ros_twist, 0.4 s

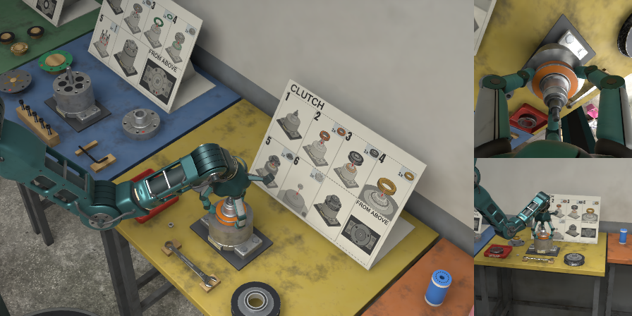R 568 48 920, 1 0 -100, -68 -73 0, 68, tips 0 -41 152, 41 23 152, -34 20 152. Camera 443 -976 2177, 10 69 -72, 99 -14 0

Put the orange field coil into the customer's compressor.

twist: {linear: {x: 0.000, y: 0.000, z: 0.001}, angular: {x: 0.00, y: 0.00, z: 0.02}}
gripper: {position: 0.075}
thumb: {thumb_x: 0.000, thumb_y: -0.065, thumb_z: 0.017}
index: {index_x: 0.083, index_y: 0.042, index_z: 0.024}
middle: {middle_x: -0.074, middle_y: 0.044, middle_z: 0.027}
